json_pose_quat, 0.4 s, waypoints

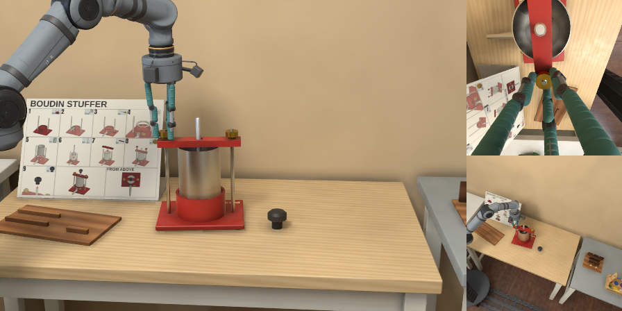R 552 -359 243, 0 0 -100, -71 -71 0, 32. Base. Camera -1085 -698 723, 95 9 -31, 9 -100 -1
{"arm": {"position": [0.552, -0.359, 0.243], "rotation": [0.001, -0.923, 0.384, -0.001], "gripper": 0.032}, "base": [0.000, 0.000, 0.000]}

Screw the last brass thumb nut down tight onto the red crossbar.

{"arm": {"position": [0.551, -0.360, 0.243], "rotation": [0.000, -0.997, 0.073, -0.001], "gripper": 0.047}}
